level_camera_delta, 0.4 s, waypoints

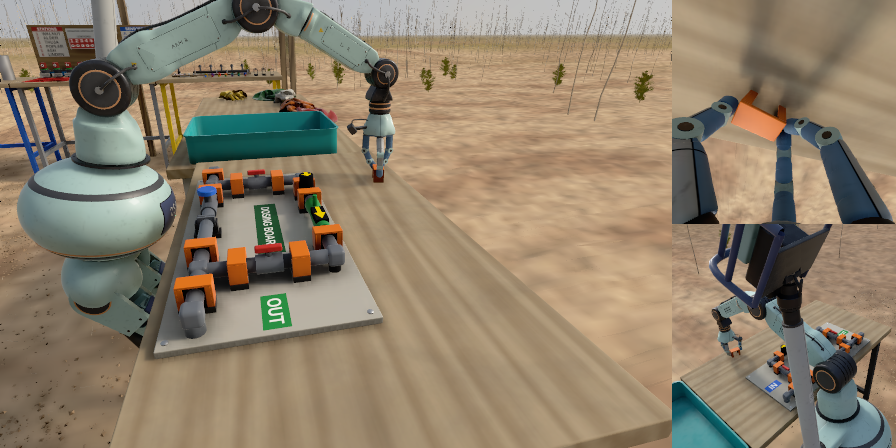R 119 342 1105, 0 100 1, 1 -1 100, 37, tips 0 -64 147, 7 4 147, -6 4 147. Base. Camera 1197, 0 43 90, 100 1 0

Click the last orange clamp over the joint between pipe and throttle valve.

R499490499500501500480t500524498i481489485m519489485 B500500500
